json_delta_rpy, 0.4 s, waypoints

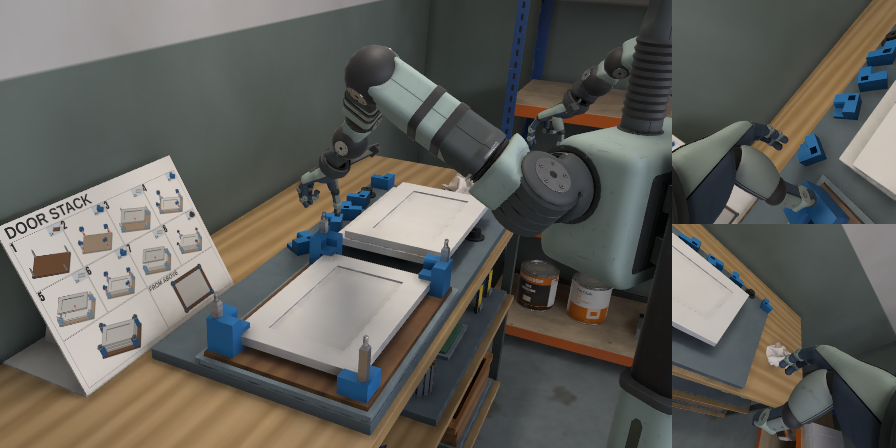R 513 -377 222, 1 1 -100, 99 11 1, 62, tips 12 2 105, 20 77 105, 5 77 105, -8 34 55. L 598 228 153, 4 -15 -99, -95 -31 1, 66, tips 12 0 105, 20 -79 105, 5 -78 105, -8 -34 55. Base. Camera -533 990 716, 75 -53 -41, -57 -82 3

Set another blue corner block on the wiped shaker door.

{"right": {"position": {"x": 1.6, "y": 1.3, "z": -0.3}, "rotation": {"roll": -0.1, "pitch": 0.1, "yaw": 0.0}, "thumb": {"thumb_x": -0.1, "thumb_y": 0.3, "thumb_z": 0.0}, "index": {"index_x": 0.0, "index_y": 0.2, "index_z": 0.0}, "middle": {"middle_x": -0.1, "middle_y": 0.5, "middle_z": 0.0}, "ring": {"ring_x": 0.0, "ring_y": 0.0, "ring_z": -0.1}}, "left": {"position": {"x": 63.7, "y": -3.9, "z": -36.9}, "rotation": {"roll": -13.7, "pitch": -4.6, "yaw": -18.9}, "thumb": {"thumb_x": 0.0, "thumb_y": 0.1, "thumb_z": 0.0}, "index": {"index_x": 0.0, "index_y": -0.2, "index_z": 0.0}, "middle": {"middle_x": 0.0, "middle_y": -0.2, "middle_z": 0.0}, "ring": {"ring_x": 0.0, "ring_y": 0.0, "ring_z": 0.1}}, "base": {"forward": 0.1, "left": 0.1, "turn_left": 0.0}}
